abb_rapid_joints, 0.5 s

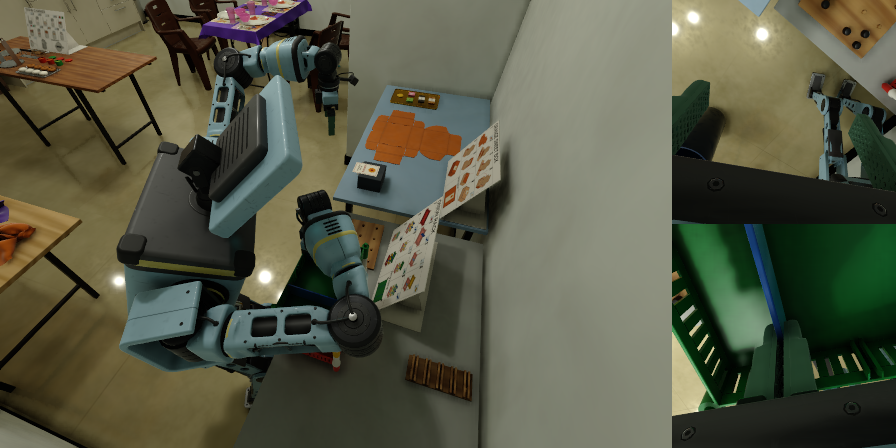R joints 123 14 -84 119 -79 92 -48, 328 -3 312, 0 0 -100, -45 -89 0, 3. L joints 13 125 25 97 126 -96 20, 412 434 483, 0 0 -100, 0 -100 0, 110. Torso joints 433. Base. Camera 313 -544 1070, 8 65 -75, 99 -12 0
T_ROB_R: MoveAbsJ [122.7,14.5,-84.5,119.4,-78.8,92.4,-47.9], vmax, fine, tool0;
T_ROB_R: g_MoveTo 2.7;
T_ROB_L: MoveAbsJ [13.3,125.0,25.3,97.3,125.9,-96.1,20.4], vmax, fine, tool0;
T_ROB_L: g_MoveTo 110.0;
Set_torso [432.7];
Set_base [0.0,0.0,0.0];

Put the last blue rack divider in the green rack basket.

T_ROB_R: MoveAbsJ [122.3,14.5,-84.8,119.5,-79.4,92.1,-47.9], vmax, fine, tool0;
T_ROB_R: g_MoveTo 21.7;
Set_base [0.0,0.1,0.0];
